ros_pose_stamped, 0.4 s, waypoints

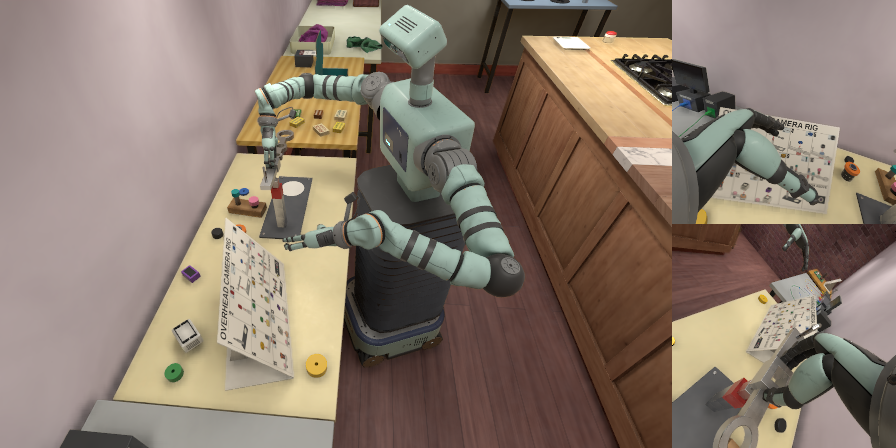R 458 -146 1067, 0 0 -100, 36 93 0, 36, tips 12 15 105, 17 63 105, 3 63 105. L 442 250 1102, 24 -78 -57, -96 -29 -1, 81, tips 13 10 103, 18 -89 104, 3 -89 105. Base. Camera 540 883 1762, -20 -68 -70, -96 29 -1
right_pose: {position: {x: 0.4576, y: -0.1463, z: 1.0666}, orientation: {x: 0.182, y: 0.983, z: -0.001, w: 0.001}}
right_gripper: {position: 0.0357}
right_thumb: {thumb_x: 0.0122, thumb_y: 0.0149, thumb_z: 0.1046}
right_index: {index_x: 0.0173, index_y: 0.0630, index_z: 0.1050}
right_middle: {middle_x: 0.0030, middle_y: 0.0634, middle_z: 0.1051}
left_pose: {position: {x: 0.4421, y: 0.2505, z: 1.1020}, orientation: {x: 0.710, y: -0.532, z: 0.375, w: 0.270}}
left_gripper: {position: 0.0806}
left_thumb: {thumb_x: 0.0127, thumb_y: 0.0103, thumb_z: 0.1033}
left_index: {index_x: 0.0178, index_y: -0.0890, index_z: 0.1043}
left_middle: {middle_x: 0.0034, middle_y: -0.0895, middle_z: 0.1053}
base: {forward: 0.0000, left: 0.0000, turn_left: 0.000}

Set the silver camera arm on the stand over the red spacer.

right_pose: {position: {x: 0.4576, y: -0.1463, z: 1.0316}, orientation: {x: 0.189, y: 0.981, z: -0.034, w: 0.010}}
right_gripper: {position: 0.0206}
right_thumb: {thumb_x: 0.0143, thumb_y: 0.0430, thumb_z: 0.0955}
right_index: {index_x: 0.0170, index_y: 0.0461, index_z: 0.1009}
right_middle: {middle_x: 0.0041, middle_y: 0.0534, middle_z: 0.1020}
left_pose: {position: {x: 0.4424, y: 0.2504, z: 1.1019}, orientation: {x: 0.710, y: -0.532, z: 0.375, w: 0.270}}
base: {forward: -0.0001, left: -0.0002, turn_left: -0.001}
